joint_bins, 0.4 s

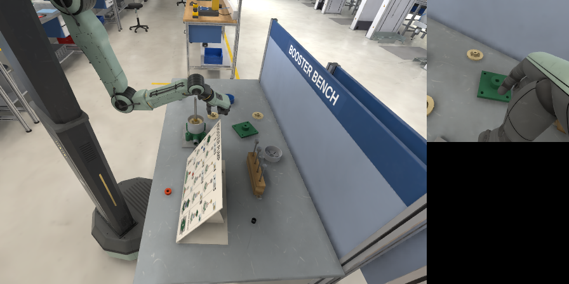R joints 54 6 108 24 -80 -4, 472 -343 169, 22 24 -95, 76 -65 1, 48, tips 19 11 149, 19 102 150, 8 53 89, -14 49 79. Torso joints 781. Base. Camera -272 -892 808, 58 44 -68, 64 -77 4

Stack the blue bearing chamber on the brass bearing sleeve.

96 151 90 111 154 157 161 128 117 128 128 139 128 128 128 128 128 128 128 128 128 128 128
